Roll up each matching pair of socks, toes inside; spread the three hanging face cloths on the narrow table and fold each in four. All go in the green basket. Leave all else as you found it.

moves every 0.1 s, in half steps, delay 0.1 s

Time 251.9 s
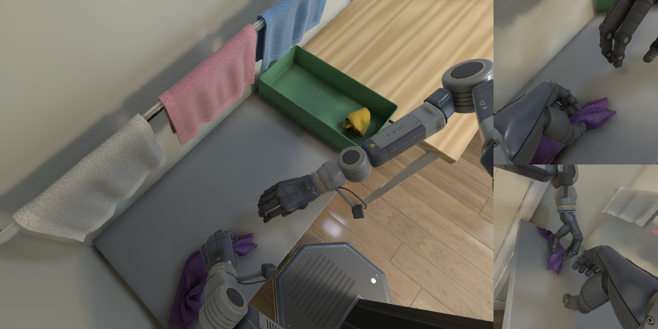C566 R513676289453585476419447473049t515515624i521579625m504580625r487580622l473581609e623624346 L484683270515598509537503407023t515472624i521434625m504434625r487434622l473432610e539666200

R495510482496498515500t500502500i500499500m500499500r500498500l500499500 L500486500503500491500
R494508485498498511500t500499500i500499500r500499500 L500488500504500492500
R497506488498498508500t500502500i500498500r500498500l500498500 L499490498503500493500
R497502492499500506500t500500501i500499500m500499500r500499500l500499500 L499494498
R499500496499500503500t500503500i500499500
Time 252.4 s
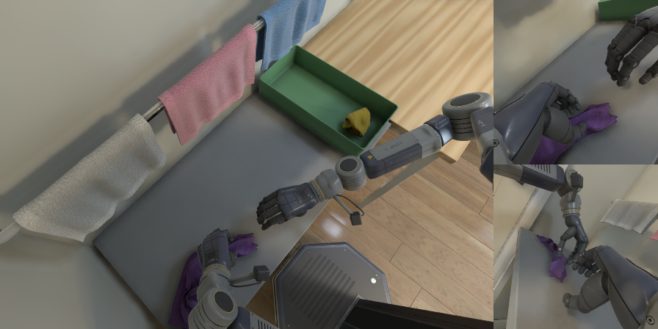C566 R512678285445579473426439473047t515517624i521578625m504579625r487578622l473580609e628636337 L483680271521597511537503407023t515472624i521434625m504434625r487433622l472431610e537667203

Rt500501500m500499500
Rt500500499i500499500m500499500
Rt500499500m500499500
Lt500501501i500499500m500499500r500499500l500499500
hold
Lt500503500i500497500m500497500r500497500l500497500
L502498499499500503500t500502500i500498500
L502498499498500504500t500504500i500496500m500496500r500496500l500496500
L501500497498500504500
